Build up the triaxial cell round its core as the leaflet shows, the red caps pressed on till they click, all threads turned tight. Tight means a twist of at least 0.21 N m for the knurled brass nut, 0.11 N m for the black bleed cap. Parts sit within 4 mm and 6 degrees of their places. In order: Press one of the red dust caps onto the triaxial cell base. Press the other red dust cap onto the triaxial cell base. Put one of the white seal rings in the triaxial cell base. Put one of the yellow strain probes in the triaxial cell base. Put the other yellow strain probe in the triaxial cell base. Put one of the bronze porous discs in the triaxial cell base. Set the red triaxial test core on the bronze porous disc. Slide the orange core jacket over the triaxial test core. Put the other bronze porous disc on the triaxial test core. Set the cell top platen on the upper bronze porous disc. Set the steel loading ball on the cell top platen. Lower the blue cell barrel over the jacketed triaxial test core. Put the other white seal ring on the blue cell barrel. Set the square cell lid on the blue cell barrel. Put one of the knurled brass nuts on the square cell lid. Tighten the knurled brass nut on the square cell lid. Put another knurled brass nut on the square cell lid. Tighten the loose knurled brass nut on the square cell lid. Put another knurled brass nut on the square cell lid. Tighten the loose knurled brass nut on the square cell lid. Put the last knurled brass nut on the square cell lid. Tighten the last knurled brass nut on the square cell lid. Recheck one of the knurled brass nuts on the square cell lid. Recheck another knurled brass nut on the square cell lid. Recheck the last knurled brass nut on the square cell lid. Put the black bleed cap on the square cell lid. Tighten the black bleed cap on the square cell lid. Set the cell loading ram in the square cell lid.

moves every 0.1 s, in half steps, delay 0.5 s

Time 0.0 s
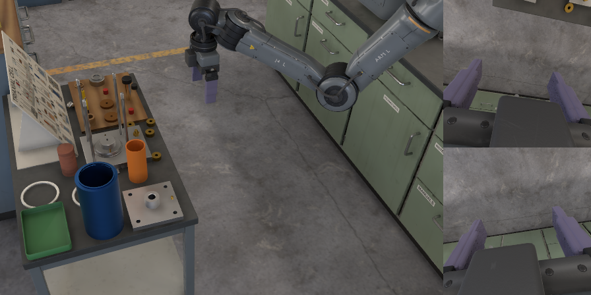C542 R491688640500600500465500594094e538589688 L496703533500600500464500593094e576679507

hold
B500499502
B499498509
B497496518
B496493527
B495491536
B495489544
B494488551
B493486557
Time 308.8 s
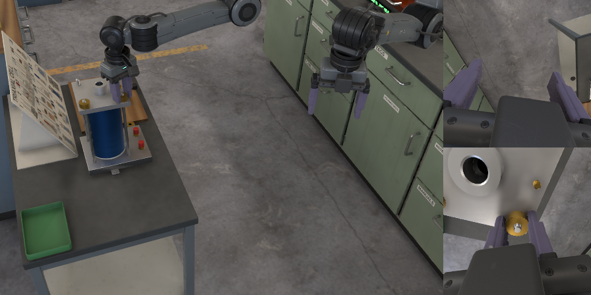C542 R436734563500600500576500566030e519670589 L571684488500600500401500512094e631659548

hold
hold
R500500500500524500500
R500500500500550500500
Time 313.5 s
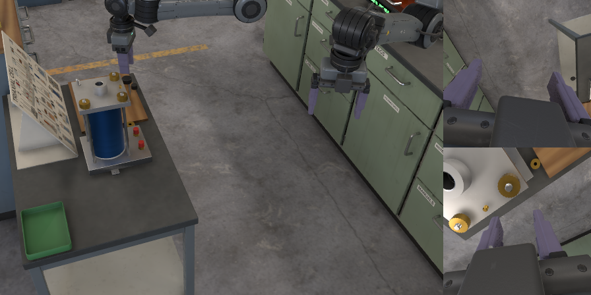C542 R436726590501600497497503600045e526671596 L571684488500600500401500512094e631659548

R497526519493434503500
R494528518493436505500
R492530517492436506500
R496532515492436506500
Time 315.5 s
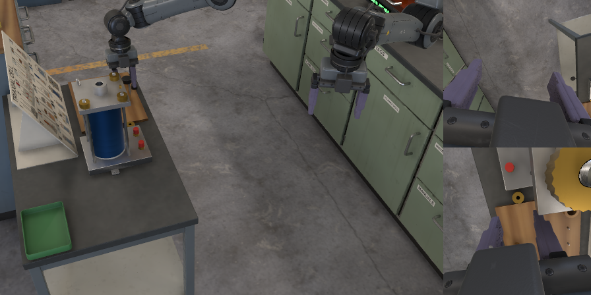C542 R431755605506598484407500464045e507666606 L571684487500600500401500512094e631659548

R500550500e495540504 L500552500e502544504
R500544500e497538503 L500546500e501542502
R500542500e498540501 L500542500e500540500
R500540500e499540498 L500540500e500540500
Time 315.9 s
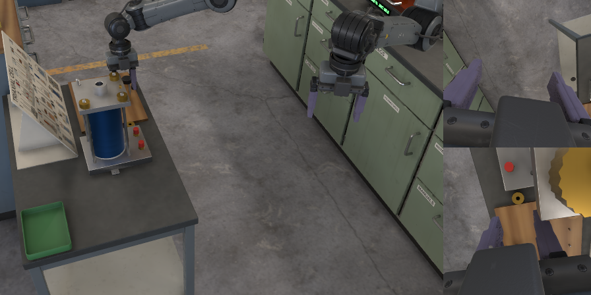C542 R431759605506598484406500465045e507670606 L571688487500600500401500512094e631663548

R500538500e499540498 L500538500e500540500
R500538500e500540500 L500536500e500540500
R500538500e500540500 L500538500e500540500
R500540500e500540500 L500540500e500540500
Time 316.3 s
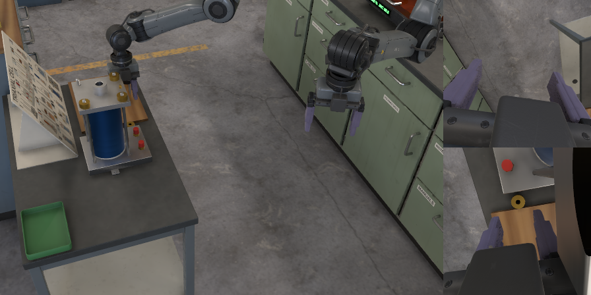C542 R431770605506598484406500465045e507679607 L571699487500600500401500511094e631673548

R500538500e501540497 L500538500e500540500
R500534500e503540497 L500534500e499538498
R500524500e505538496 L500522500e498534496
Re503522497 L500510500e498518496
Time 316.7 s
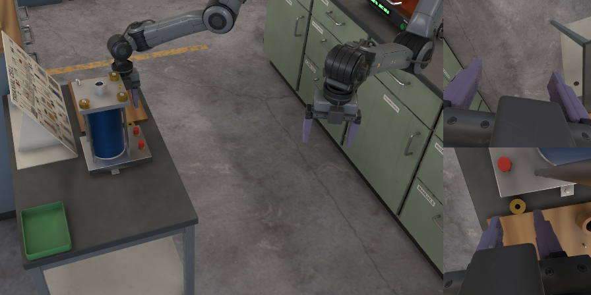C542 R431778605506598484406500465045e507686607 L571707487500600500401500512094e631679548

hold
hold
hold
hold
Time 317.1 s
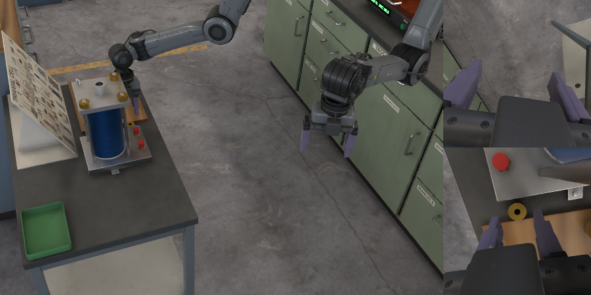C542 R431786605506598484406500465045e507695606 L571715488500600500401500512094e631688548

R501518497
R504534494
R504538494
R502534495500500500477
R502530495
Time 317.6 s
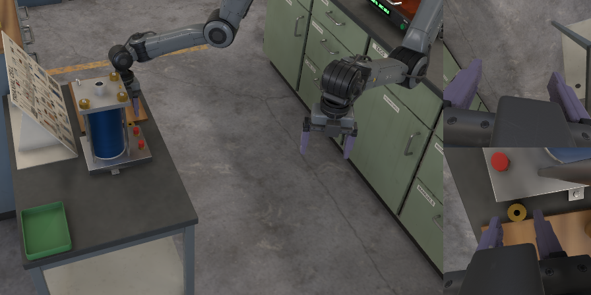C542 R431786605506598484406500465045e507698606 L571715488500600500401500512094e631690548

R500524496
R501514497
hold
hold
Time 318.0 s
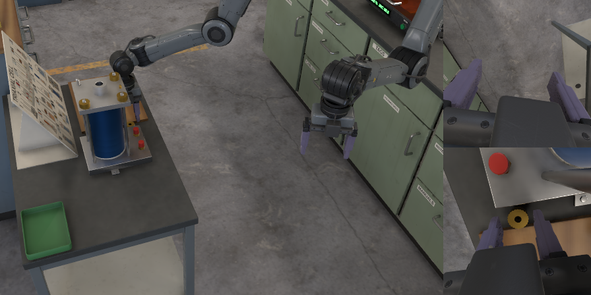C542 R432793604506598484406500465045e505696608 L571715488500600500401500512094e631690548

hold
hold
hold
R500496500 L500496500
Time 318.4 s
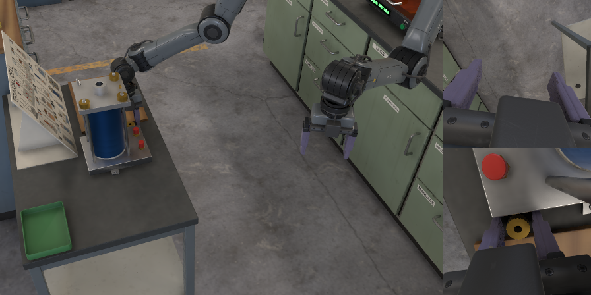C542 R432797603506598484406500465033e503696608 L571715487500600500401500512094e631690548

R500484500e501484497 L500482500e500482500
R500466500e501466497 L500464500e500464500
R497452499e502458499 L499454498e500456500
R498448501e506462499 L500452500e499458498
R500454500e504462500 L500454500e499460498
R502462499e500460500 L500462500e500460500
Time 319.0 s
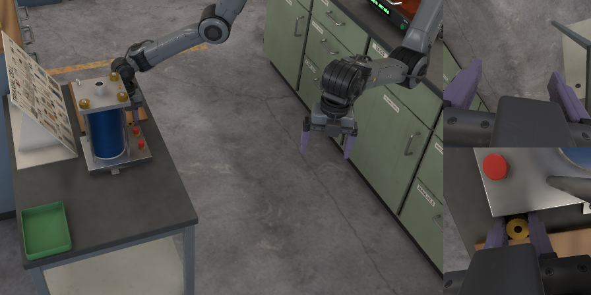C542 R432796604506598484406500465031e503695608 L571713488500600500401500512094e631689547

R500474500e490456502 L500474500e502462504
R498488501
hold
hold
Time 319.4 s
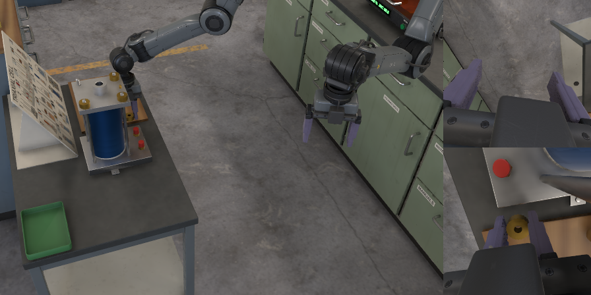C542 R432786604506598484406500465031e504688608 L571704487500600500401500512094e631682547

hold
hold
R497472499
R497442499501500502500
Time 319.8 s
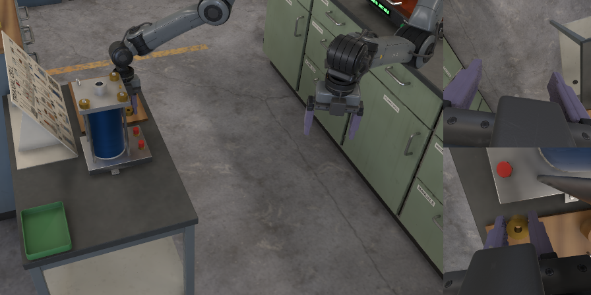C542 R432782604506598484406500465031e503680608 L571700488500600500401500512094e631675548

R498418501504498505500
R496402502508498508500
R482396503510502509500
R468398501510506509500
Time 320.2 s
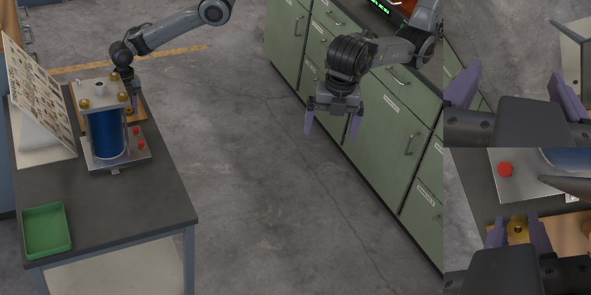C542 R432779603506598484406500465031e504681608 L571700487500600500401500512094e631675548

R450402495507510506500 L498500501
R441408488503514503500
R435412476500520500500
R438418461494526496500
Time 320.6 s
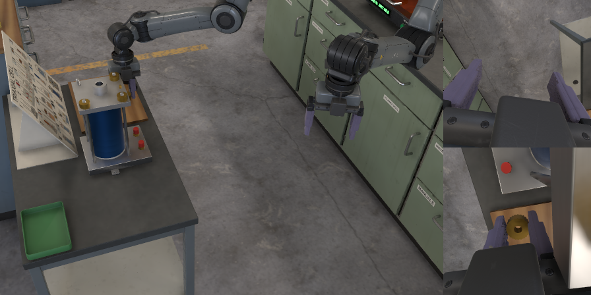C542 R431762604501599488407497464031e513684604 L571700487500600500401500512094e631675548

R441430445491528493500
R444442430488528492500
R448454424491522493500
R453466426493516494500
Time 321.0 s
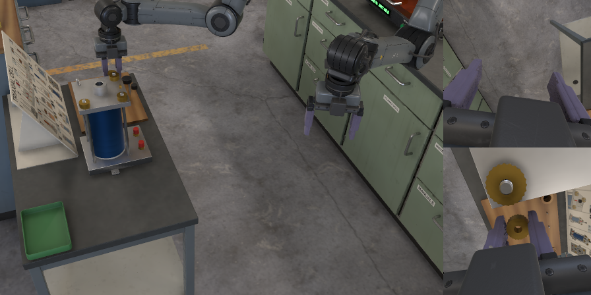C542 R420741602496600492404494473031e509683597 L571700488500600500401500512094e631675548

R465476443495508498500
R477484462
R489492481
R498498494500500500500
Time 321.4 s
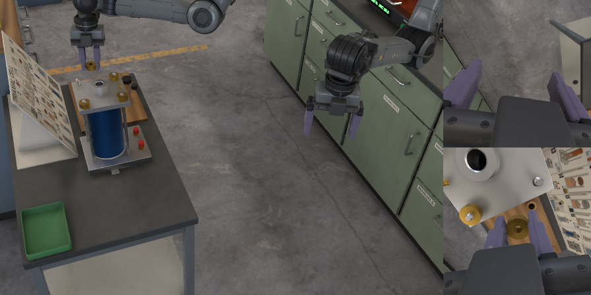C542 R406725586500599485400499495031e493675587 L571700488500600500401500512094e631675548

R500500500
hold
R500502500
R500516500
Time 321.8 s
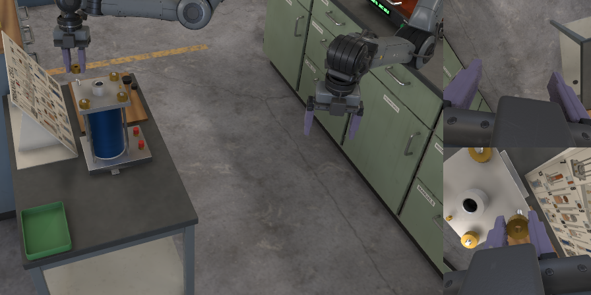C542 R400721577500598483400500499031e488672585 L571700487500600500401500512094e631675548

R500532500
R501532502
R498524501
R498520501
R500520500
R500520500
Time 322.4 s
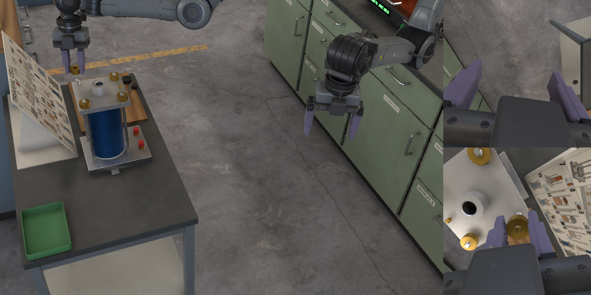C542 R400724577500599483400500499031e488672586 L571700487500600500401500512094e631675548

R500516500
hold
R500502500
hold
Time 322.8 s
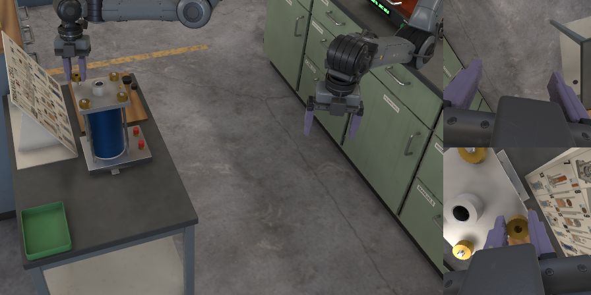C542 R400730577500599483400500499031e488672588 L571700488500600500401500512094e631675548

hold
R500500500
hold
hold
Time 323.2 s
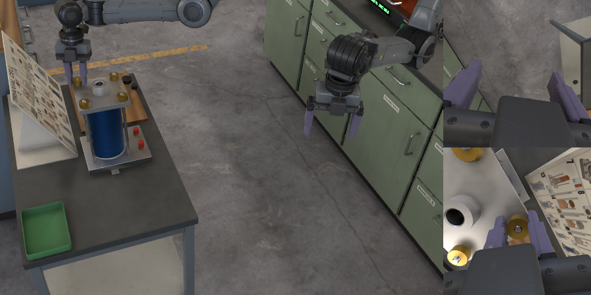C542 R400732577500598483400500499031e488672589 L571700488500600500401500512094e631675548

hold
R500500500500500500511
hold
R499500498
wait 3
R499500503504500500500
R500498504515500500500
R501500506522500501500
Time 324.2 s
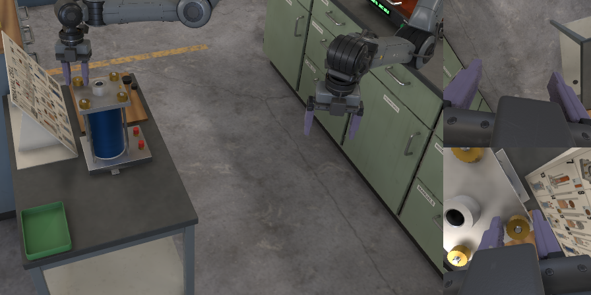C542 R400732577500598483400500499042e488672589 L571700488500600500401500512094e631675548

R501506506522500499500
R501508506515500500500
R499504503507500501500
hold
hold
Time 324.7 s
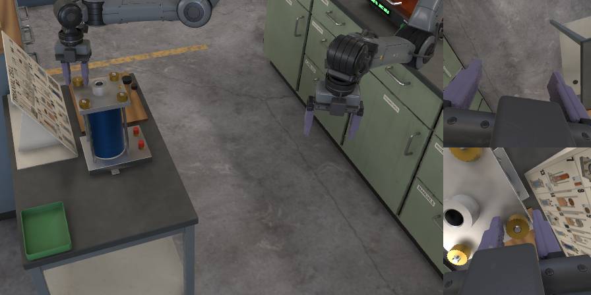C542 R400732578500599488400500499042e488673590 L571700488500600500401500512094e631675548

hold
R500500500500454500500
R500500500500406500500
R498500501500390500500
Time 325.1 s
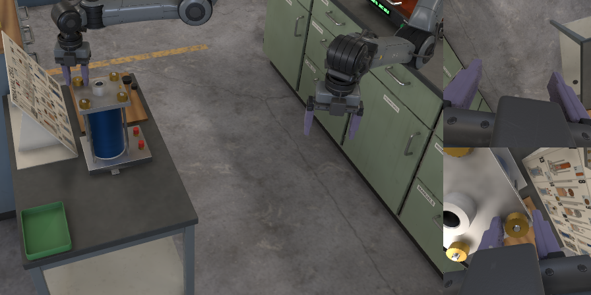C542 R400733579500600500400500499042e488673594 L571700488500600500401500512094e631675548

R498502501500390500500
R500502500500390500500
R500500500500396500485
R500500500500422500500
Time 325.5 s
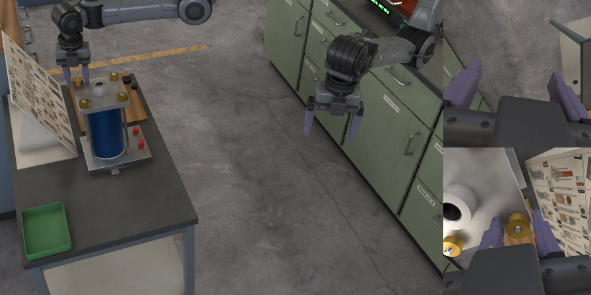C542 R400734578500600500407500464042e486672595 L571700487500600500401500512094e631675548

R500500500499460498500
R502500499499528498500
R500500500500588500500
R502502499500612500500
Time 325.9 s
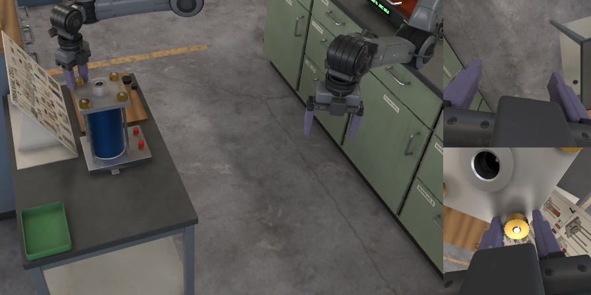C542 R400734578500600500455500410042e482668598 L571700488500600500401500512094e631675548

R501502497500616500500
R501502497500616500500
R501502497500618500494
R500502496500618500500
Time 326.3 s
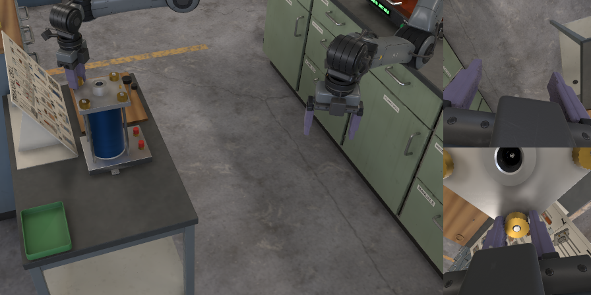C542 R400734579500600500451500413031e480667598 L571700488500600500401500512094e631675548

R498502496500618500500
R498502496500618500500
R498502496500618500500
R498502496500616500500
